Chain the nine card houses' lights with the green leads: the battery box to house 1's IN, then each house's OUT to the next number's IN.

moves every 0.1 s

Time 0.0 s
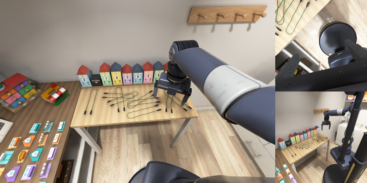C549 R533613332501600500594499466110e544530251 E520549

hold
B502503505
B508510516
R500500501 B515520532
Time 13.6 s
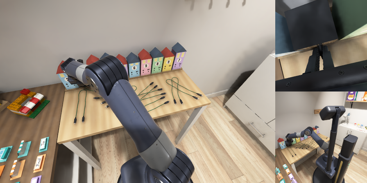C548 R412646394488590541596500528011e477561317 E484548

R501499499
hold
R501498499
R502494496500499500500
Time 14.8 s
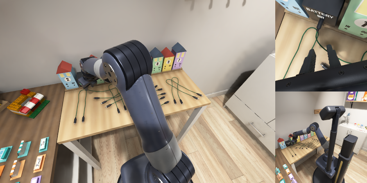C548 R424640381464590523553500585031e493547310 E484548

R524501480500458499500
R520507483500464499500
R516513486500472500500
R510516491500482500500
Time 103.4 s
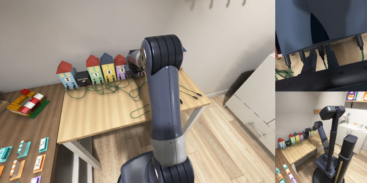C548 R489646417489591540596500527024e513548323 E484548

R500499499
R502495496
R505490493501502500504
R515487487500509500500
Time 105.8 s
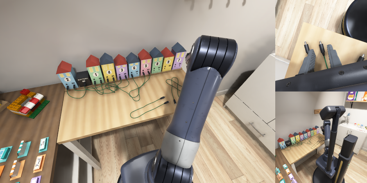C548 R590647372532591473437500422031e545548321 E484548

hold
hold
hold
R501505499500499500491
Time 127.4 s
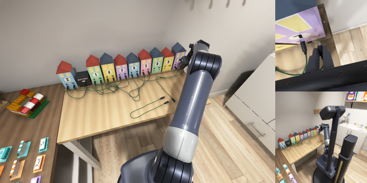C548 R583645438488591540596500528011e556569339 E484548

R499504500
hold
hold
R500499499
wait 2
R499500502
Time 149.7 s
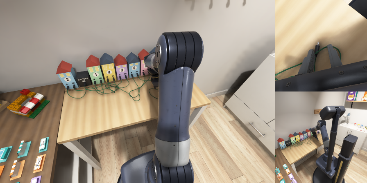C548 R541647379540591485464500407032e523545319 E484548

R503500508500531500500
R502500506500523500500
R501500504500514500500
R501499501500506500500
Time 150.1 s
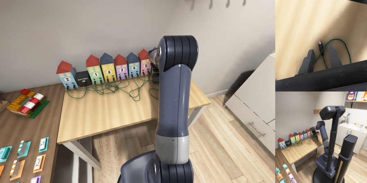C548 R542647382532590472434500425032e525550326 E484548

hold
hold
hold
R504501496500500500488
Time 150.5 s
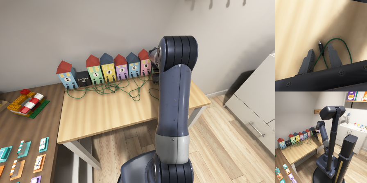C548 R542647382531590471433500426032e525550327 E484548

R509503493
R512504490
R513505490501501500500
R510507492
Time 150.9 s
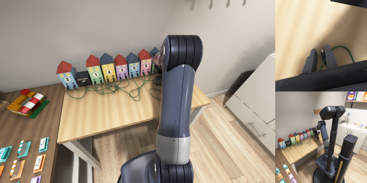C548 R547650378531591472432500427020e527549325 E484548

R507509494
R502510498
R497509503
R493506506
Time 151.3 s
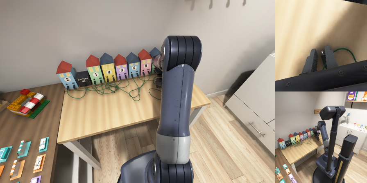C548 R547654378531591471432500427020e527550327 E484548

R491502508
R490500509500500501500
R491501508
R495501504
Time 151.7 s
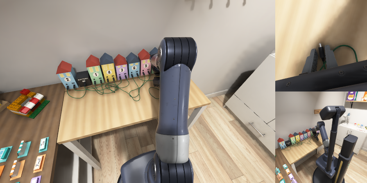C548 R544654382531590471432500427020e526552329 E484548

R497501502
R498501501500500500480
hold
hold
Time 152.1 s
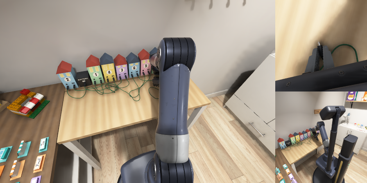C548 R543654382531590471432500427011e525552330 E484548

hold
hold
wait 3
R500494499
R500486499
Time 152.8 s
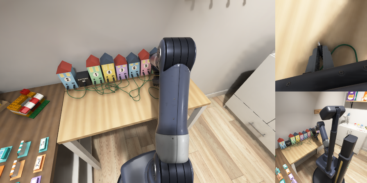C548 R543652382531590471432500427010e525552329 E484548

R501475500501497501500
R502471503500493500500
R503474509500483500500
R504483516500473500500
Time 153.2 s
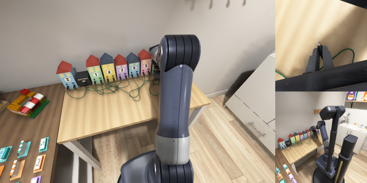C548 R544642385535591477446500416010e525548325 E484548

R505490522500464500500
R506496525501459500500
R506498526501456500500
R507498526501455500500
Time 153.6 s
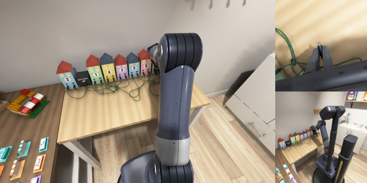C548 R546640396542591502505499400010e524546321 E484548

R507498526501456500500
R506497526501456500500
R505497526501457500500
R506498526501457500500
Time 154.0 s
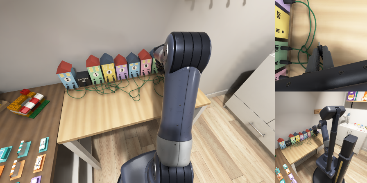C548 R548640408532591527565500424010e527544318 E484548

R506498526501457500500
R506497526501457500500
R506497525500457500500
R506498524500458499500
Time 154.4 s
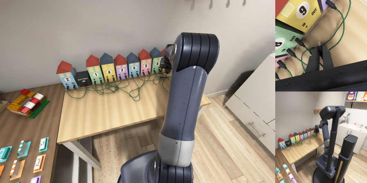C548 R551639418512591540595500470010e533545320 E484548

R505500523501460499500
R504502523501463500500
R502508518501473500500
R501515513501484500500
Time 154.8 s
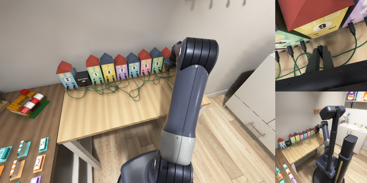C548 R552642428490591541597500523010e540552328 E484548

R499515507500492500500
R500511504
R500505501
hold
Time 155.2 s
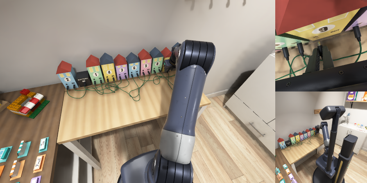C548 R552646430488591540596500528010e541556332 E484548

hold
hold
R499499503
R498499506501500500500
R497499508
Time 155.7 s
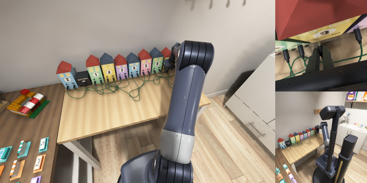C548 R552646431488590541596500527010e541556332 E484548

R497499508
R497499509
R497499510
R497499509
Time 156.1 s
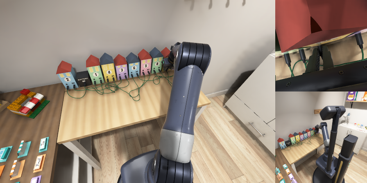C548 R551646434488591540596500528010e540558335 E484548

hold
hold
R499499502
R500499499502500500514
hold
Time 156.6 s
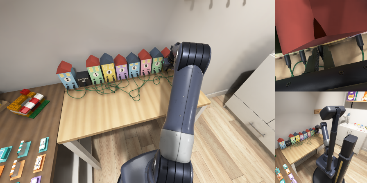C548 R551646434488591541596500528017e540558335 E484548

hold
hold
R500498498
R501494495
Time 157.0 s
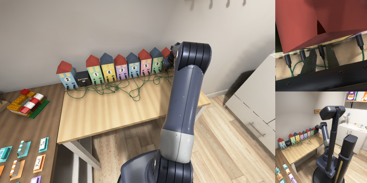C548 R551645434488590541596500528024e540558334 E484548

R502488491500500500511
R505480483
R508473473500500500521
R511468463
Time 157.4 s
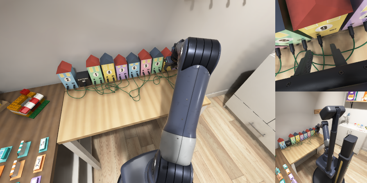C548 R554636425488590541596500528048e540552327 E484548

R512467457500500500519
R513469455
R513470456499500500512
R510476464
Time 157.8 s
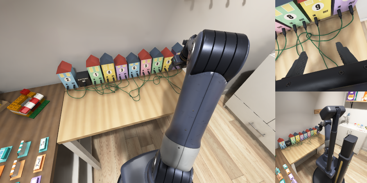C548 R559623407488590542596500527070e539540310 E484548

R506483475
R504491486
hold
hold
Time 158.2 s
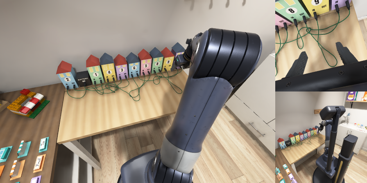C548 R560620402488590541596500527070e539537303 E484548

hold
hold
hold
hold
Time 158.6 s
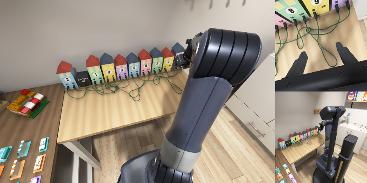C548 R560620402488591541596500527070e539538303 E484548

hold
hold
hold
hold
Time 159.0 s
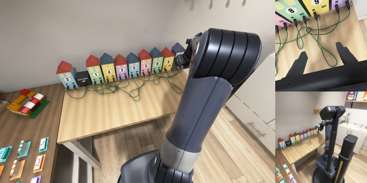C548 R560620402488591541596500527070e539538303 E484548

done
